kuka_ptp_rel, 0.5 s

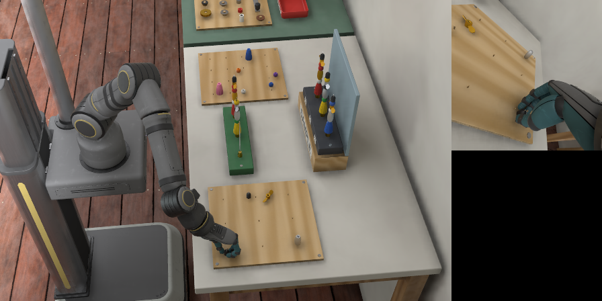R joints 24 37 -43 98 75 45 -88, 390 -384 13, 0 0 -100, 94 -35 0, 6, tips 12 31 104, 20 50 105, 5 50 105. Torso joints 491. Base. Camera 360 -1191 1286, 3 67 -74, 100 -8 -3

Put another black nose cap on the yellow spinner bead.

PTP_REL {A1 -8.04, A2 -9.50, A3 -4.51, A4 3.78, A5 -9.64, A6 0.49, A7 7.58}
GRIP(0.0)
